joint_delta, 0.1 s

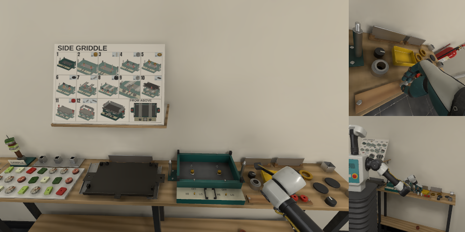R joints -2 48 95 13 -76 68, 406 -565 43, 0 0 -100, 50 -87 0, 10, tips 15 34 125, 23 57 126, 6 60 125, -10 40 66, -21 39 59. Torso joints 391. Base. Head -13 28. Camera 86 -26 680, 85 -20 -49, -23 -97 0

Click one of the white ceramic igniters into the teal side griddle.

R500500500500500500497t500500500i500494500m500500500r500500500l500500500
